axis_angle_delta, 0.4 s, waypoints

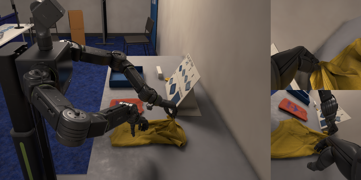R 467 -139 112, 0 0 -100, 57 82 1, 44, tips 13 11 105, 17 67 105, 3 68 106, -10 68 103, -23 69 91. L 674 33 79, 38 -5 -92, -92 12 -38, 0, tips 12 -33 105, 18 -42 105, 3 -38 105, -11 -38 103, -24 -40 92. Base. Camera 434 -1044 808, 2 89 -46, 100 -2 1

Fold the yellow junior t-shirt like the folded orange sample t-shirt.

right gripper: 4.5; thumb: 0.0 0.0 0.0; middle: 0.0 0.0 0.0; little: 0.0 0.0 0.0
left position: 2.8 -0.2 -0.6; rotation: 0.12 0.98 -0.13 2.9; thumb: 0.7 -4.0 -2.6; index: -0.4 2.3 -1.3; middle: 0.2 0.9 -0.6; ring: 0.0 -0.1 0.0; little: 0.0 -0.1 0.0
base: 0.0 0.0 0.0
